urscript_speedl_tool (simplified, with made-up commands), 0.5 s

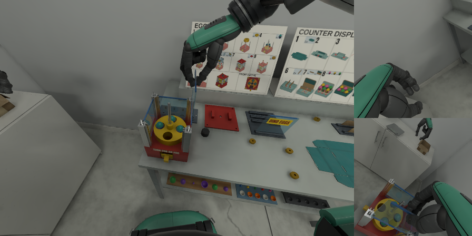R 50 177 285, -6 100 -2, -99 -6 15, 0, tips 14 41 124, 23 54 125, 7 54 125, -10 43 56, -22 42 51. L -473 212 272, 1 100 0, -16 0 -99, 19, tips 15 -30 124, 23 -64 125, 6 -64 126, -10 -40 66, -22 -39 60. Base. Head -6 41. Camera 1298, 1 75 67, 100 -1 0

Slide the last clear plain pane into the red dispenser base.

right: speedl(in_tool([-0.001, 0.008, 0.002, 0.00, -0.10, 0.11]), a=5)
right: rq_move(255)
right: set_thumb([0.000, 0.000, 0.000])
right: set_index([0.000, 0.000, 0.000])
right: set_middle([0.000, 0.000, 0.000])
right: set_ring([0.000, 0.000, 0.000])
right: set_little([0.000, 0.000, 0.000])
left: speedl(in_tool([0.000, 0.000, 0.000, 0.00, 0.00, 0.00]), a=5)
left: rq_move(204)
left: set_thumb([0.000, 0.000, 0.000])
left: set_index([0.000, 0.000, 0.000])
left: set_middle([0.000, 0.000, 0.000])
left: set_ring([0.000, 0.000, 0.000])
left: set_little([0.000, 0.000, 0.000])
set_base([0.000, 0.000, 0.000])
set_head([0.00, 0.00])
